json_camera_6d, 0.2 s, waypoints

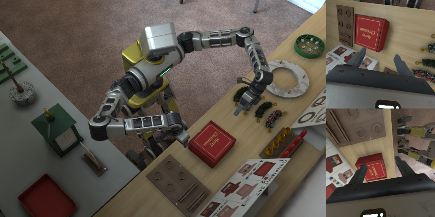R 70 141 1388, 13 43 89, -71 -58 39, 80. L 377 9 1468, -34 70 62, 64 -31 70, 80. Base. Camera 2299, -1 -54 -84
{"right": {"position": [0.070, 0.141, 1.388], "rotation": [-0.690, 0.685, -0.233, -0.712, -0.585, 0.389], "gripper": 0.080}, "left": {"position": [0.377, 0.009, 1.468], "rotation": [-0.686, -0.641, 0.343, 0.641, -0.311, 0.701], "gripper": 0.080}, "base": [0.000, 0.000, 0.000]}

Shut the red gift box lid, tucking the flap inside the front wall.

{"done": true}
